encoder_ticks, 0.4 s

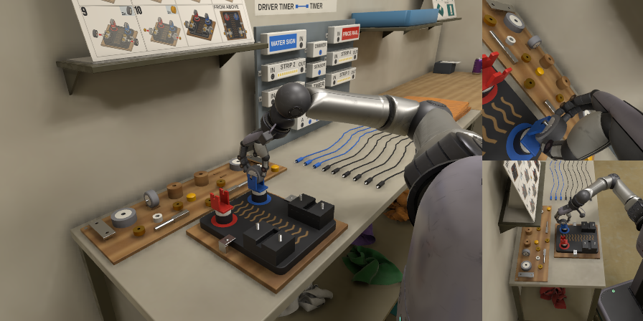R joints 129 94 65 126 -114 -80 52, 430 -334 98, -1 -2 -100, 94 -34 0, 36, tips 13 14 104, 20 63 105, 6 63 105, -8 36 47. Torso joints 701. Base. Camera 173 305 426, 38 -83 -40, -92 -40 -5
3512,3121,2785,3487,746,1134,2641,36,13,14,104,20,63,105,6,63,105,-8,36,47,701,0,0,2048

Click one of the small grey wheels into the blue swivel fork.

3508,3123,2780,3488,740,1140,2644,21,15,37,98,19,51,102,5,52,102,-8,35,47,701,0,0,2048
